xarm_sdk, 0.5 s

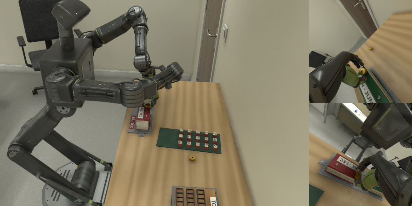R 401 -53 93, -8 0 -100, -99 7 8, 32, tips 15 23 124, 24 70 125, 6 70 125, -10 40 66, -22 39 60. L 401 135 94, 1 8 -100, -22 -97 -8, 32, tips 15 -24 124, 24 -71 125, 7 -71 125, -10 -40 66, -21 -39 59. Base. Camera 469 -1238 880, -2 84 -55, 100 5 3
right.set_servo_cartesian([400.6, -53.1, 92.8, 175.5, 0.0, -93.8])
right.set_gripper_position(286)
right.move_thumb(15.1, 22.9, 124.2)
right.move_index(23.7, 70.2, 124.9)
right.move_middle(6.4, 70.3, 125.1)
right.move_ring(-9.7, 40.5, 66.1)
right.move_little(-21.5, 39.2, 59.7)
left.set_servo_cartesian([401.3, 135.3, 94.0, -175.5, 0.2, -13.0])
left.set_gripper_position(287)
left.move_thumb(14.9, -23.6, 123.7)
left.move_index(23.9, -70.8, 125.1)
left.move_middle(6.6, -71.1, 125.1)
left.move_ring(-9.8, -40.2, 66.1)
left.move_little(-21.3, -39.2, 59.4)
base.move(0.0, 0.0, 0.0)

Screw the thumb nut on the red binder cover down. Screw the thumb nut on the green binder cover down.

right.set_servo_cartesian([400.8, -52.9, 91.7, 175.4, -0.5, -105.4])
right.set_gripper_position(37)
right.move_thumb(15.9, 32.7, 122.9)
right.move_index(23.0, 65.8, 124.3)
right.move_middle(6.5, 63.6, 123.8)
right.move_ring(-9.7, 40.5, 65.1)
right.move_little(-21.5, 39.2, 58.7)
left.set_servo_cartesian([401.5, 135.9, 92.6, -175.5, 0.3, -24.6])
left.set_gripper_position(41)
left.move_thumb(14.8, -27.5, 124.2)
left.move_index(23.2, -63.3, 125.5)
left.move_middle(6.7, -62.1, 125.7)
left.move_ring(-9.9, -40.4, 65.6)
left.move_little(-21.1, -39.1, 59.5)
base.move(0.1, 0.0, 0.0)
